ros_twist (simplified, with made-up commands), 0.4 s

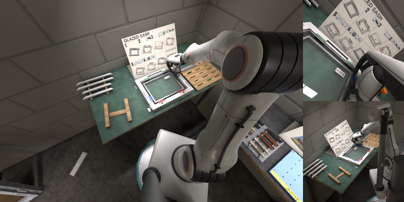R 631 214 59, 10 -10 -99, 65 76 -1, 18, tips 24 40 155, 24 95 156, 9 64 89, -14 61 80, -31 59 72. Base. Camera 3 178 698, 46 15 -87, 32 -95 0

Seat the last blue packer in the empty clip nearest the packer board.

twist: {linear: {x: 0.019, y: -0.010, z: -0.015}, angular: {x: -0.11, y: 0.06, z: -0.02}}
gripper: {position: 0.003}
thumb: {thumb_x: 0.000, thumb_y: 0.000, thumb_z: 0.000}
index: {index_x: 0.000, index_y: 0.000, index_z: 0.000}
middle: {middle_x: 0.000, middle_y: 0.000, middle_z: 0.000}
ring: {ring_x: 0.000, ring_y: 0.000, ring_z: 0.000}
little: {little_x: 0.000, little_y: 0.000, little_z: 0.000}
cmd_vel: {linear: {x: 0.000, y: 0.000}, angular: {z: 0.000}}
